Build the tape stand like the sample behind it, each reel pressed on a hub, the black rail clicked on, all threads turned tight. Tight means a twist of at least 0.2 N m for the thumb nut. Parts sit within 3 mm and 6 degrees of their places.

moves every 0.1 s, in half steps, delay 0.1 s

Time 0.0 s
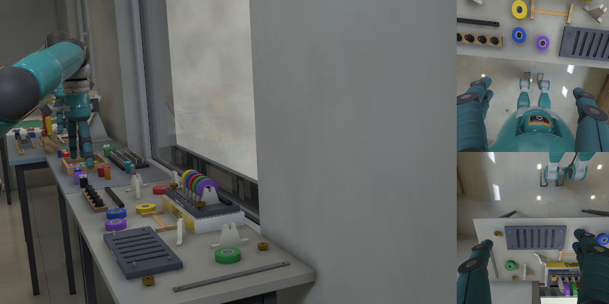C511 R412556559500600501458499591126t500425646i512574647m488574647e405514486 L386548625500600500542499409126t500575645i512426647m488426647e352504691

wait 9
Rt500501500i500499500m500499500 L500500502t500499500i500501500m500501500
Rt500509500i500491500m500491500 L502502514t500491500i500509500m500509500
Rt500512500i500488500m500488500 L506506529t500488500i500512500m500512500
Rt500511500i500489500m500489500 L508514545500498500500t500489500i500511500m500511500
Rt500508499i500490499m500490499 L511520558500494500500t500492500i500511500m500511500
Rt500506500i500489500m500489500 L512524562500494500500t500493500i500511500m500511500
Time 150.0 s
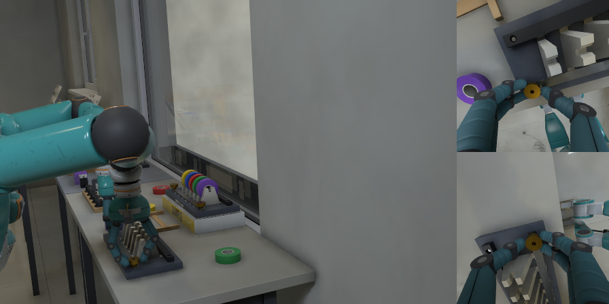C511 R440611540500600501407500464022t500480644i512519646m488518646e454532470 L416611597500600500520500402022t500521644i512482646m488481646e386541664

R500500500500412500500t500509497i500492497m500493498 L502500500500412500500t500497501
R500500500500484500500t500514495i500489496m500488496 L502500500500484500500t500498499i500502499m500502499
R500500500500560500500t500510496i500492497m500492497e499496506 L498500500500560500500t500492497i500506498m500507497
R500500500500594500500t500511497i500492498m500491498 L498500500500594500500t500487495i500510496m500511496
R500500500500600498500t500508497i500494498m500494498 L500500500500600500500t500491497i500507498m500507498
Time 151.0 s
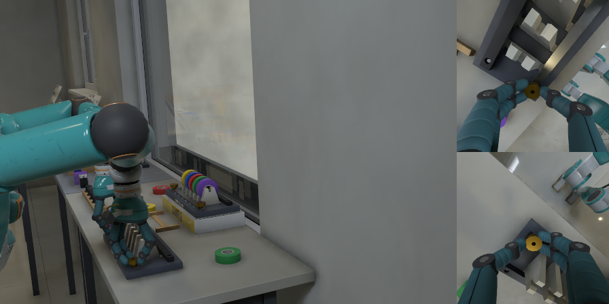C511 R440611540500600500420500560017t500482644i512516646m488516646e454531470 L416611597500600500427500431016t500518645i512485646m488485646e386541664

R500500500500586498500t500499500i500501500m500501500 L500500502500588500500t500500499i500499500m500499500e500496498
R500500500500514500500t500498500i500502500m500502500 L500500500500516500500t500502500i500497500m500497500
R500500502500440500500i500502500 L500500500500438500500t500502500i500497500m500497500
R500500502500408500500 L500500500500406500500
R500500500500400500500e500500502 L500500500500400500500
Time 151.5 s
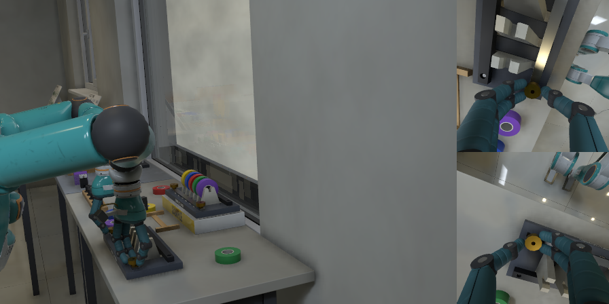C511 R440611540500600500412500547022t500479645i512519646m488518646e454532470 L416611597500600500439500421023t500521645i512482646m488481646e386541664

R500500500500398500500 L502500500500400498500i500499500m500499500
R500500500500398502500 L502500500500400498500i500499500m500498500e500496500
R500502500498400502500t500501500e499498504 L500502498500400500500i500498500
R500500500500400500500t500498501i500498501m500499501 L500500500500398500500t500496500i500502500m500503500
R500498502500398500500t500503500i500498500m500498500 L500498500500398500500t500498499i500501500m500502499e500492498
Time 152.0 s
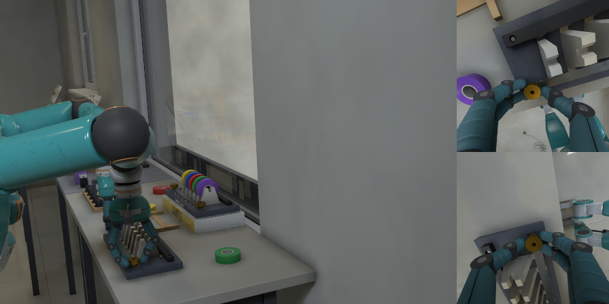C511 R440612540500600500407500463022t500479645i512519646m488518646e454532470 L417612597500600500520500402023t500521645i512481646m488480646e386541664

R500500502500406500500t500509497i500493498m500494498 L500498500500406500500t500493498i500505499m500506498
R500502500500442500500t500515494i500490496m500490496 L502500500500442500500t500488495i500509497m500509497
R500502500500480500500t500510496i500492497m500492497 L500504500500480500500t500486495i500511497m500511497
R500500500t500510496i500492497m500492497
Rt500508497i500493498m500493498 Lt500487495i500510497m500510497
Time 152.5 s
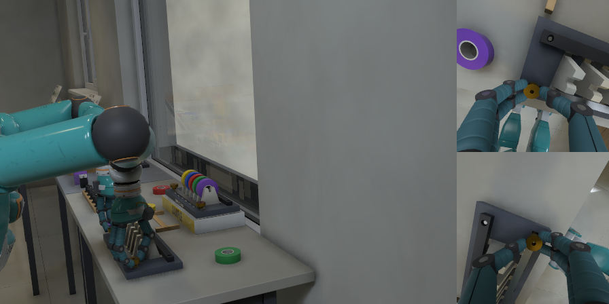C511 R440611541500600500432500426017t500482644i512517645m488516645e454532470 L417611597500600500561500421016t500518644i512484646m488484645e386540664

R502500500500508500500t500506498i500495499m500495499 L500500500500508500500
R502500498500544500500 L500500500500544500500
R502500498500580500500i500495498 L500500500500580500500
R502500498500596500500t500508498i500493498m500493498 L500500502500598500500
R502500498500602498500e498494500 L500500502500602500500e498500500
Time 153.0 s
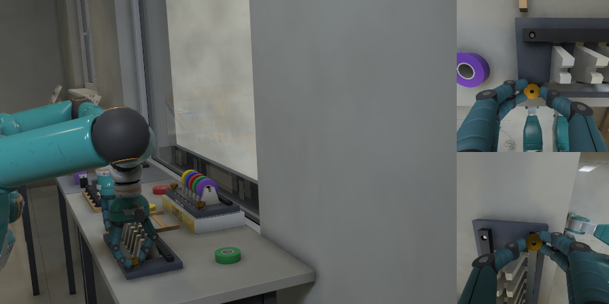C511 R440611540500600500405500468017t500482644i512517646m488516646e454532470 L416611597500600500515500401016t500518644i512484646m488485646e386541664

R502500498500602498500 L500500502500600500500
R500500498500600500500t500509496i500492497m500491497 L500500502500600500500
R500500498500600500500t500511496i500490497m500490497e500496500 L500500502500600502500e502496498
R500500498500602500500t500506498i500494498m500494498 L500500502500602502500t500490497i500507498m500507498
R500500500500602500500t500502500i500498500m500498500 L500500502500602500500t500496499i500502499m500502499
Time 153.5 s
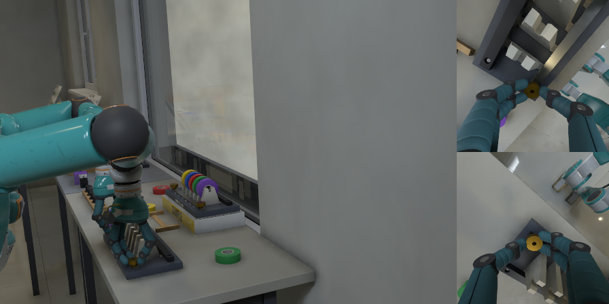C511 R440611540500600500420500560017t500483644i512517646m488516646e454531470 L416611597500600500427500431016t500518644i512484646m488485646e386540664

R500500500500588500500t500499500i500501500m500501500 L500500502500588500500t500501500i500499500m500499500
R500500500500514500500t500498500i500502500m500502500e500494502 L502500500500514500500t500502500i500498500m500498500e502496498
R500500500500440500500i500502500m500502500 L502500500500440500500i500498500m500498500
R500500502500406500500t500499500 L500500500500406500500
R500502500500400500500 L500502500500400498500
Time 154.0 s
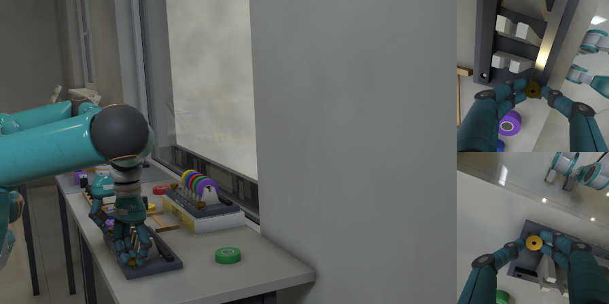C511 R440611540500600500417500555022t500480645i512519646m488519646e454531470 L416611597500600500431500427022t500521645i512482646m488482646e385541664

R502500500500400500500e500500500 L502500498500400498500t500499499e502494498
R500500500500400500500 L502500498500400500500
R500500502500398500500 L502500500500398500500
R500500502500398500500t500502500i500497500m500501500e500498502 L500500500500398500500t500502501i500502501m500501501
R500500500500400502500t500504499i500496499m500497499 L500500500500400500500t500497500i500503500m500502500e500496500
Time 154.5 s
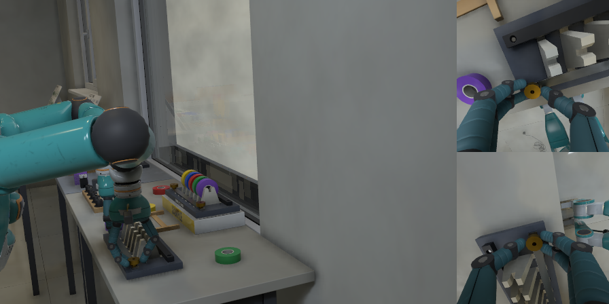C511 R440611540500600501407500463022t500480645i512520646m488519646e454532470 L417611597500600500520500402022t500521644i512482646m488481646e386541664

R500500500500414500500t500510497i500492498m500492498 L500500500500414500500t500490497i500507498m500507498
R500500500500484500500t500514494i500489496m500488496 L500500500500484500500t500484495i500511496m500512496
R500500500498560500500t500513495 L500500500500560500500t500486495
R500500500500594500500t500509497i500494498m500492498e500494502 L500498500500594500500t500489496m500509497e500496500
R500498500500600498500 L500498500500600500500t500492497i500506498m500507498
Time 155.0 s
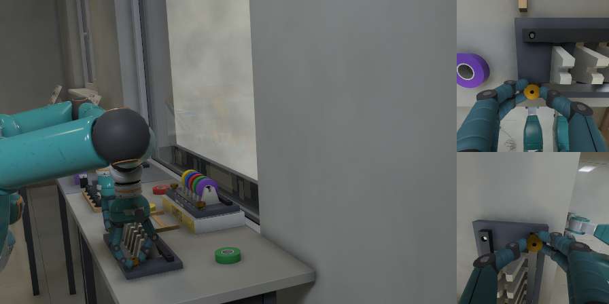C511 R440611540500600500402500478016t500483644i512516646m488517646e454532470 L417611597500600500505500400016t500518644i512485646m488484646e386540664

R500498500500600498500 L500500500500600500500t500491497
R500500500500600500500 L500500502500600500500
R500500500500602500500m500492497e498492498 L500498502500602500500e498496498
R500500500500598500500t500508497i500495498m500493498 L500500502500598500500t500493498i500504499m500505499
R500500500500496500500t500503499i500499499m500498499 L500500500500496500500t500497499i500501499m500502499
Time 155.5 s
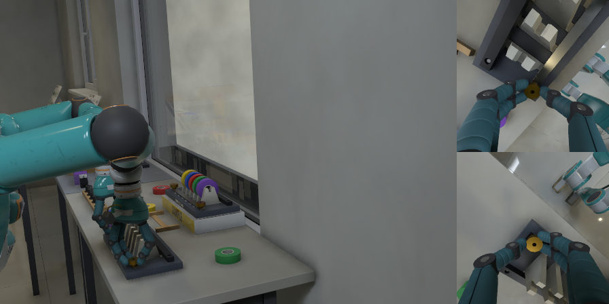C511 R440612539500600500419500558016t500483644i512515645m488518646e453531470 L416611597500600500428500430016t500519645i512485646m488484646e386541664

Rt500499500i500501500m500501500 Lt500501500i500499500m500499500
Rt500498500i500503500m500502500 Lt500502500i500498500m500498500
Rt500497500m500502500 Lt500502500i500497500m500498500
Li500498500
Rt500499500i500501500m500501500
hold
L500500500500498500500
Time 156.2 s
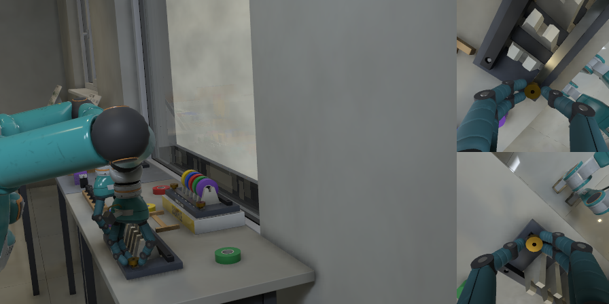C511 R440612540500600500409500541023t500480645i512519646m488520646e454532470 L416611597500600500444500417022t500521645i512482646m488481646e386541664

L500500500500474500500i500498500m500498500
L500500500500442500500
L500500500500424500500e500498500
L500500500500418500500
L500500500500418498500
